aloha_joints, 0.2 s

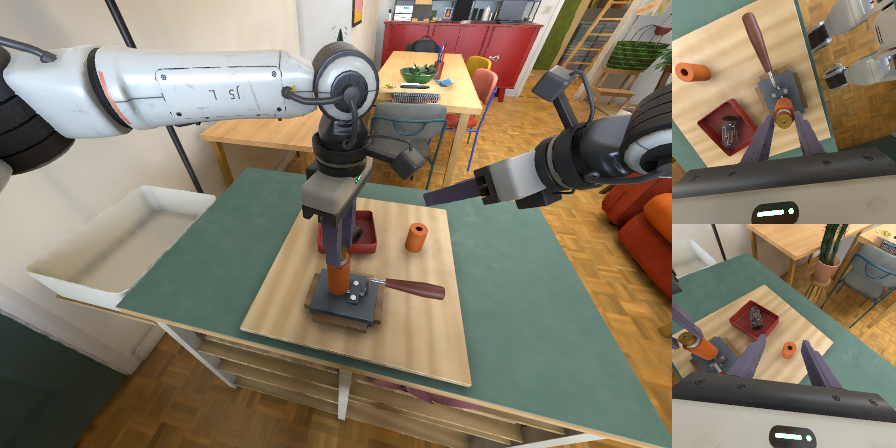R joints 97 65 -84 125 -105 61 36, 520 -182 240, 62 33 -71, 48 -88 0, 66. L joints 106 14 -94 93 -75 90 -35, 428 11 180, 0 0 -100, -93 38 0, 38. Torso joints 311. Base. Camera 152 4 505, 72 3 -69, 5 -100 0
[1.842, 0.252, -1.637, 1.617, -1.310, 1.564, -0.605, 0.30, 1.690, 1.141, -1.459, 2.175, -1.839, 1.067, 0.631, 0.51, 0.311, 0.000, 0.000, 0.000]

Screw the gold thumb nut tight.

[1.868, 0.249, -1.669, 1.614, -1.284, 1.539, -0.108, 0.30, 1.690, 1.142, -1.459, 2.175, -1.839, 1.067, 0.630, 0.51, 0.311, 0.000, 0.000, 0.000]
